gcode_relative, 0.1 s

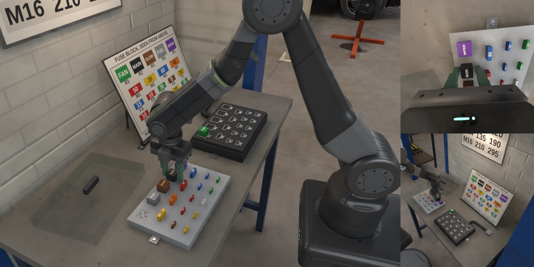R 551 -14 19, 0 -1 -100, -98 18 0, 40. Base. Camera 279 631 653, 23 -79 -58, -96 -27 -1

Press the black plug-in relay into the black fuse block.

G91 G1 X0.0 Y-0.1 Z-0.3 A0.0 B0.0 C0.0 S0.0
